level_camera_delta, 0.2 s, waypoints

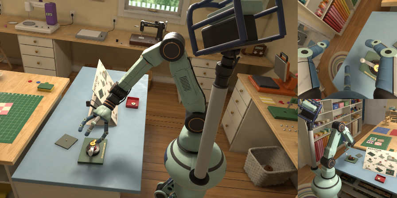R -186 744 781, -44 60 -66, -3 73 68, 100, tips 0 -58 146, 51 29 147, -50 29 146. Base. Camera 958, 7 55 83, 99 -12 0

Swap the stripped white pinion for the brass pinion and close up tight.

R500498498498497505501t500500500i500500500m500501500 B500500500
